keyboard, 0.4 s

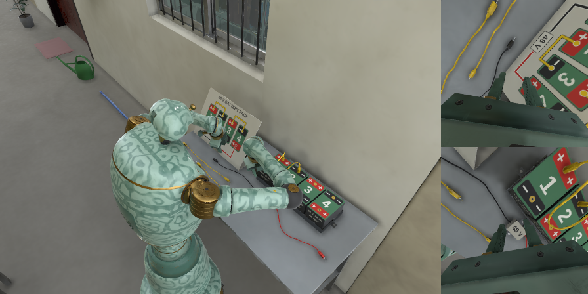R 158 1120 961, 20 97 13, 95 -22 22, 38. L -24 1126 1143, 15 95 25, 36 -29 89, 38. Base. Camera 1265, -2 70 71, 100 3 0

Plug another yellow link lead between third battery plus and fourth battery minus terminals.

R> a66 f18 w29 k12 q9 l1 L> a92 f19 w68 i4 e7 j16
